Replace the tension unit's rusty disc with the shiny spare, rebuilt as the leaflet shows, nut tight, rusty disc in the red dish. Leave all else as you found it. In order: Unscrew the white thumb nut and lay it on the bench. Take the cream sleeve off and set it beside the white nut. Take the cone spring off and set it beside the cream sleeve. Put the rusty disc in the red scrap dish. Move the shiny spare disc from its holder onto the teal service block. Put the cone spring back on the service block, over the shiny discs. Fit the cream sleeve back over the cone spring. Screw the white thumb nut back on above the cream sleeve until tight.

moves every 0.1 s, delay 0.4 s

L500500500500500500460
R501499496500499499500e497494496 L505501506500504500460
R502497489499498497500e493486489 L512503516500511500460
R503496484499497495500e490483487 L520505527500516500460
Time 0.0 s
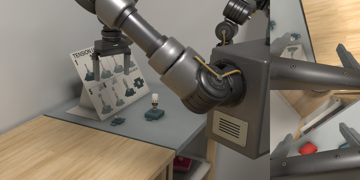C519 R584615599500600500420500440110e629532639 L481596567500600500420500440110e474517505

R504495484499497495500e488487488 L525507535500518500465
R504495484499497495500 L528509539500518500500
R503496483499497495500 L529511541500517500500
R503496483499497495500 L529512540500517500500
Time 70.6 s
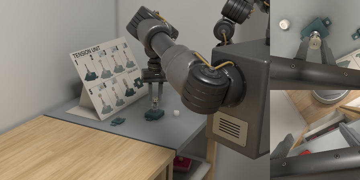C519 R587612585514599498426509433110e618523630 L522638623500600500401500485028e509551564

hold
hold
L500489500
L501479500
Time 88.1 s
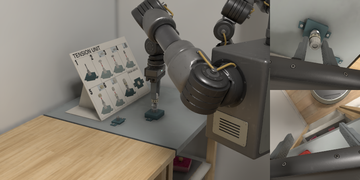C519 R587612585514599498426509433110e618523630 L522635623500600500472500404032e513543563

L500500499500442500500e495510501
L500500500500443500500e498505500
L501500500500442500500e500502500
L501500500500442500500e501499500
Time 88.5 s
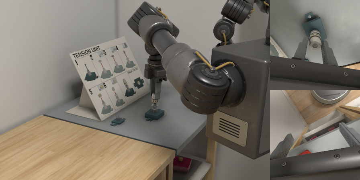C519 R587612585514599498426509433110e618523630 L522635623500600500552500415032e510548564

L500500500500443500500e500499500
L500500500500443500500e500500500
L500500500500443500500e499500499
L500500500500443500500e500498499
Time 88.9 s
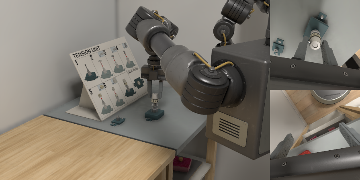C519 R587612585514599498426509433110e618524630 L522635623500600500598500482032e509551564

L500499500500443500500e500500500
L501500499500442500500e500502501
L500500499500443500500e499501500
L499500500500443500500e501498500
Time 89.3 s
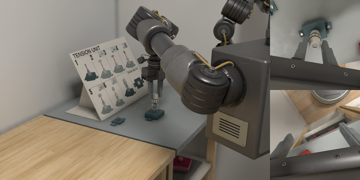C519 R587612585514599498426509433110e618523630 L522635623500600500580500560032e509551564

L500500500500443500500e501498500
L501500500500444500500e500501500
L501500500500442500500e500501500
L500500500500443500500e500501500
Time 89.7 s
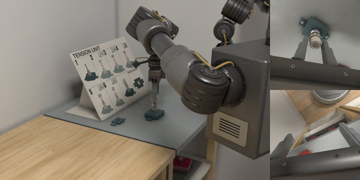C519 R587612585514599498426509433110e618523630 L522635623500600500519500598032e509551564

L500500500500443500500e501499500
L500500500500442500500e500501500
L500499500500443500500e499500499
L500500500500443500500e500501500
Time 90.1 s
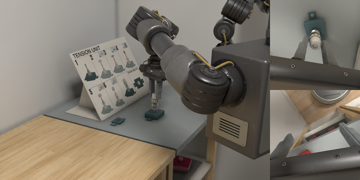C519 R587612585514599498426509433110e618523630 L522635623500600500432500573032e509551564

L499500500500447500500e498502499
L500500499500466500500
L500499499500487500500
hold
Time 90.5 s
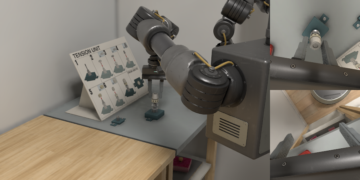C519 R587612585514599498426509433110e618523630 L522635623500600500400500500032e509551564

L500500500500500500468
hold
hold
hold
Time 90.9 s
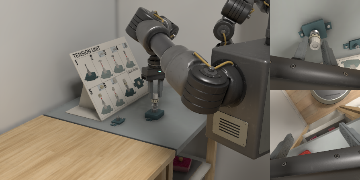C519 R587612585514599498426509433110e618523630 L522635623500600500413500451032e509552564

L500500500500504500500
L500500500500523500500
L500500500500544500500
L500500500500555500500e505486497
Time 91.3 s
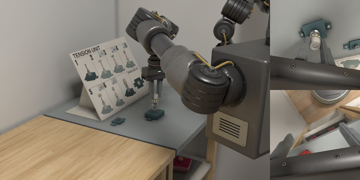C519 R587612585514599498426509433110e618523630 L522635623500600500413500451025e509552565

L500500500500557500500
L500500500500558500500
L500500500500557500500
L501500500500557500500e503495500
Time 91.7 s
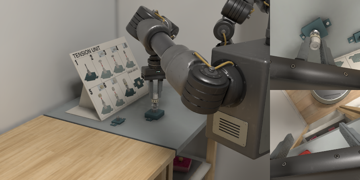C519 R587612585514599498426509433110e618523630 L522635623500600500402500481025e509550564

L501500500500557500500e500499500
L501500500499557500500e501501501
L501500500499558500500e502501501
L501500500499557500500e501500500
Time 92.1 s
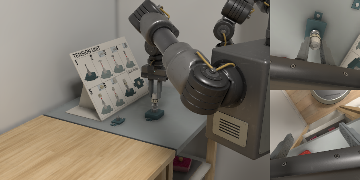C519 R587612585514599498426509433110e618524630 L522635623500600500420500559025e511545563

L501500500500558500500e501499500
L501500499500557500500e499501500
L501500499500557500500e501501501
L501500499500557501500e502500501
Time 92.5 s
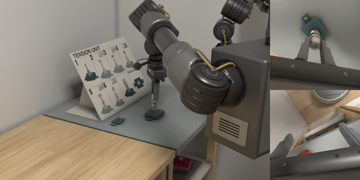C519 R587612585514599498426509433110e618523630 L522635623500600500490500599025e512544563

L501500499500558501500e502500501
L501500499499557501500e501502501
L501500499499557500500
L500500499500557500500e501500501
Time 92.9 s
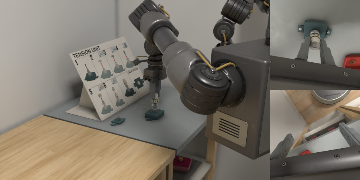C519 R587612585514599498426509433110e618523630 L522635623500600501567499575025e511544563

L500500499500557500500e499501500
L500500499500557500500e500501501
L500500499500557501500e501499500
L500500499500558501500e500501500
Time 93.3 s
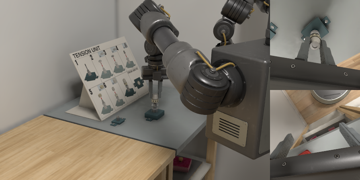C519 R587612585514599498426509433110e618523630 L522635623500600500600500501025e512544563

L500500499500557500500e500500500
L500500499500557500500e501498500
L500500500500558500500
L500500500500557500500
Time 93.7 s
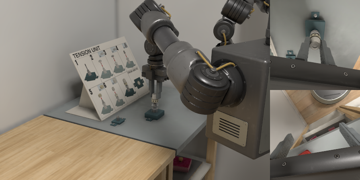C519 R587612585514599498426509433110e618523630 L522635623500600500568500426025e512544563

L500500500500553500510
L500500500500534500508
L500500500500514500500
hold
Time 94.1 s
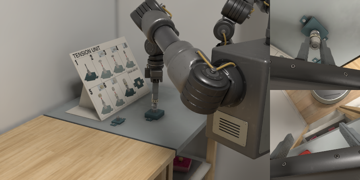C519 R587612585514599498426509433110e618523630 L522635623500600500491500400025e513543563

hold
hold
L500499500501477500500
L500500500501453500500
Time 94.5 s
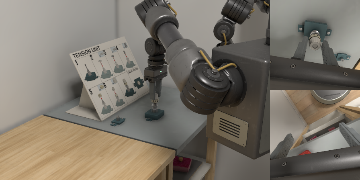C519 R587612585514599498426509433110e618523630 L522636623500600499443500418032e516540563

L499500500500443500500
L499500500500443500500
L500500500500443500500
L501500499500443500500
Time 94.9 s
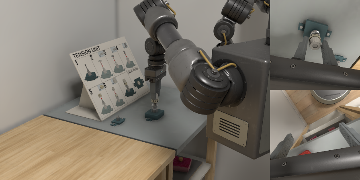C519 R587612585514599498426509433110e618523630 L522635623500600500463500407033e515540563

L501500499500443500500
L500500500500443500500
L499500500500443500500e497508501
L500500500500443500500e499503500
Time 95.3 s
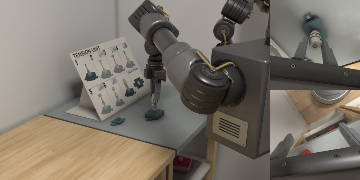C519 R587612585514599498426509433110e618523630 L522635623500600500543500410033e511545563

L501500500500443500500e500501500
L501500500500443500500e500501500
L500500500500443500500e500500500
L500500500500443500500e501499500
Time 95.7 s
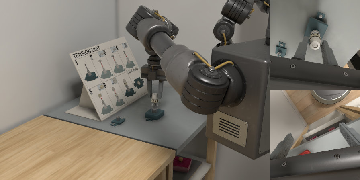C519 R587612585514599498426509433110e618523630 L522635623500600500596500472033e509550564

L500500500500443500500e500500500
L500500499500442500500e499501500
L500500499500443500500e500500500
L500500500500443500500e500499499
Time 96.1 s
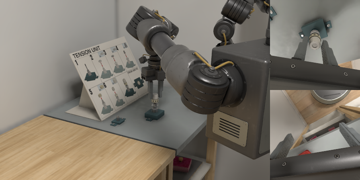C519 R587612585514599498426509433110e618523630 L522635623500600500591500542033e509551564

L500499500500442500500e500500500
L500499500500442500500e500500500
L500500500500442500500e500499499
L500500500500443500500e500499499
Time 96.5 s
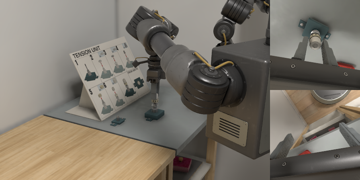C519 R587612585514599498426509433110e618523630 L522636623500600500530500595033e509551564

L500500500500443500500e500501500
L500500500500443500500e500501500
L501500499500443500500e500500500
L500500499500443500500e499499499
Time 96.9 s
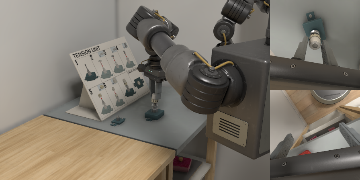C519 R587612585514599498426509433110e618523630 L522635623500600500440500580033e509550564

L500500500500443500500e498502499
L500500500500446500500
L500500500500466500500
hold
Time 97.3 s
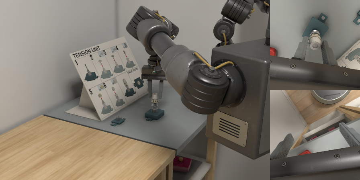C519 R587612585514599498426509433110e618523630 L522635623500600500401500510033e509551564

L500500500500498500500
L500499500500500500468
hold
L500500500
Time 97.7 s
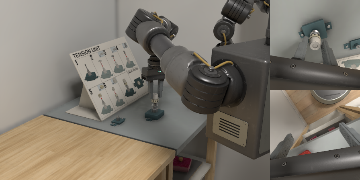C519 R587612585514599498426509433110e618523630 L522636623500600500413500451033e508553565

hold
L500500500500504500500
L500500500500523500500
L500500500500544500500e502489497
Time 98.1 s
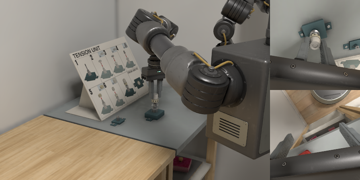C519 R587612585514599498426509433110e618523630 L522635623500600500413500451025e508553565

L500500500500555500500
L500500500500557500500
L500500500500557500500e506485497
L500500500500558500500
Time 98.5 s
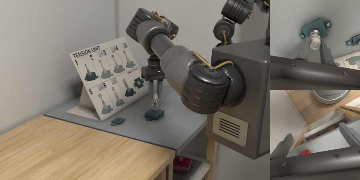C519 R587612585514599498426509433110e618523630 L522635623500600500407500462024e509552565

L500500500500557500500e504493499
L501500500500557500500e501499500
L501500500500558500500e500501501
L501500500499557500500e501501501
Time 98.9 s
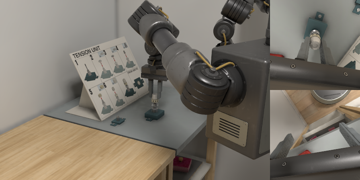C519 R587612585514599498426509433110e618523630 L522635623500600500414500551024e511546564

L501500500499557500500
L501500500499557500500e502500500
L501500499500558500500e500502501
L501500499500557501500e500502501
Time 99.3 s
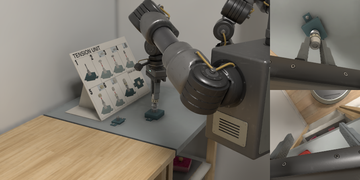C519 R587612585514599498426509433110e618523630 L522635623500600501480499598024e511544563

L501500499500557501500e502500501
L501500499500557501500e501501501
L501500499500557501500e502499501
L500500499499557501500e503499501
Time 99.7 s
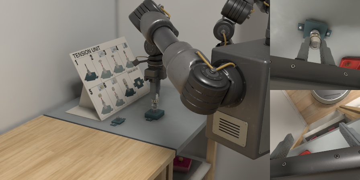C519 R587612585514599498426509433110e618523630 L522635623500600500559499581024e511544563

L500500499500558501500e502499501
L500500499500558501500e500502501
L500500499500557501500e501501501
L500500499500557501500e501501501
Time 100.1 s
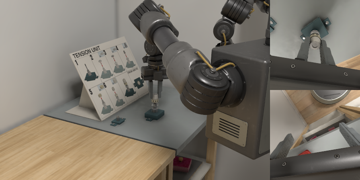C519 R587612585514599498426509433110e618523630 L522635623500600501599500512024e511544563

L500500499500557501500e501499500
L500500499500558500500e501499500
L500500499500558500500e501499500
L500500500500557500500
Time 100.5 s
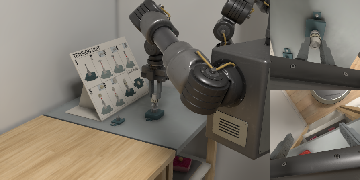C519 R587612585514599498426509433110e618523630 L522636623500600500575500434024e512544563

L500500500500557500500
L500500500500554500510
L500500500501534500508
L500500500501513500500
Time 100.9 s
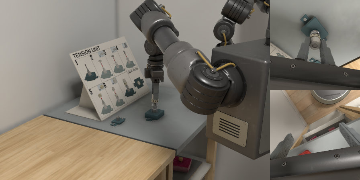C519 R587612585514599498426509433110e618523630 L522636623500600500502500400024e512544563

hold
hold
hold
L500500500500478500500
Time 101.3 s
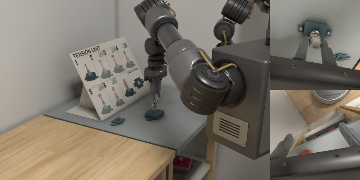C519 R587612585514599498426509433110e618523630 L522636623500600500444500417032e515540563

L500500500500457500500
L500500500500448500500
L500500500500447500500
L500500500500447500500
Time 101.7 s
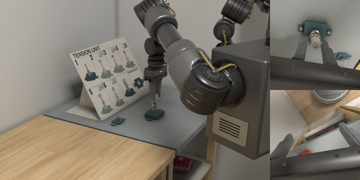C519 R587612585514599498426509433110e618523630 L522636623500600500446500416032e515540563

L500500499500448500500
L500500499500448500500
L500500500500448500500
L500500500500448500500
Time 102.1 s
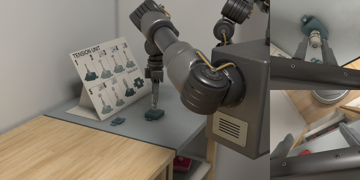C519 R587612585514599498426509433110e618523630 L522636623500600500517500401032e512544563

L500500500500447500500e498506501
L500500500500448500500e500501500
L501500500500447500500e500500500
L501500500500448500500e500501500
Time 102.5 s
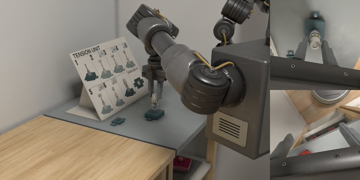C519 R587612585514599498426509433110e618523630 L522636623500600500580500441032e509549564

L500500500500448500500e500500500
L500500500500447500500e501499500
L500499500500447500500e500500500
L500500499500447500500e500500500
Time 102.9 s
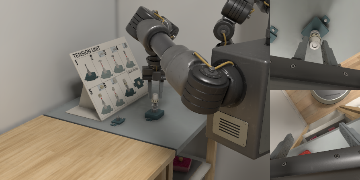C519 R587612585514599498426509433110e618523630 L522636623500600500599500513032e509551564

L500500500500448500500e501499500
L500500500500448500500e501499500
L500500500500451500500e499500499
L500500499500468500500
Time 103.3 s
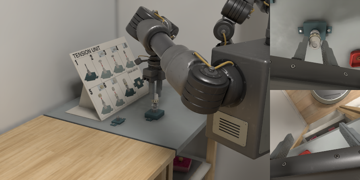C519 R587612585514599498426509433110e618523630 L522636623500600500562500578032e509551564

hold
hold
L500500500500500500468
hold
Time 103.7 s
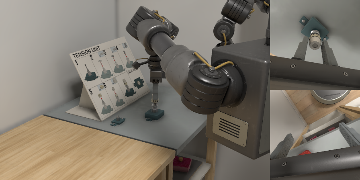C519 R587612585514599498426509433110e618523630 L522636623500600500497500600032e509551564

hold
hold
hold
hold
L500499500500504500500
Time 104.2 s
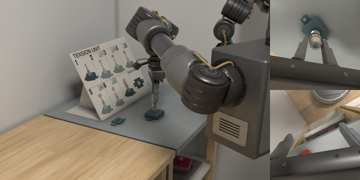C519 R587612585514599498426509433110e618523630 L522636623500600500492500600032e509551564

L500499500500522500500
L500499500500541500500
L500499500500551500500
L500499500500553500500
L500499500500554500500
